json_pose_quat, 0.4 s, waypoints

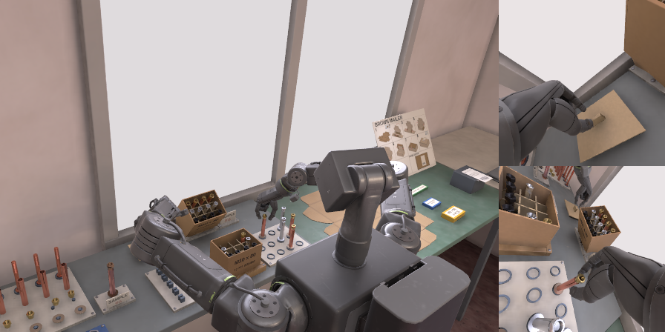R 575 -239 98, 0 -1 -100, 70 71 0, 13, tips 13 21 105, 13 57 106, 6 36 62, -8 34 56, -18 33 50. L 724 125 64, 10 0 -100, -99 -10 -10, 9, tips 13 -24 105, 13 -54 106, 6 -36 63, -8 -34 56, -18 -33 50. Base. Camera -349 621 952, 68 -57 -46, -61 -79 8
{"right": {"position": [0.575, -0.239, 0.098], "rotation": [0.001, 0.380, 0.925, -0.002], "gripper": 0.013, "thumb": [0.013, 0.021, 0.105], "index": [0.013, 0.057, 0.106], "middle": [0.006, 0.036, 0.062], "ring": [-0.008, 0.034, 0.056], "little": [-0.018, 0.033, 0.050]}, "left": {"position": [0.724, 0.125, 0.064], "rotation": [0.035, -0.740, 0.671, -0.036], "gripper": 0.009, "thumb": [0.013, -0.024, 0.105], "index": [0.013, -0.054, 0.106], "middle": [0.006, -0.036, 0.063], "ring": [-0.008, -0.034, 0.056], "little": [-0.018, -0.033, 0.050]}, "base": [0.000, 0.000, 0.000]}

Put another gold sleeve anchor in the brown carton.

{"right": {"position": [0.575, -0.238, 0.097], "gripper": 0.006, "thumb": [0.013, 0.026, 0.105], "index": [0.013, 0.051, 0.106], "little": [-0.017, 0.033, 0.049]}, "left": {"index": [0.012, -0.054, 0.106], "ring": [-0.009, -0.034, 0.055], "little": [-0.018, -0.033, 0.051]}}
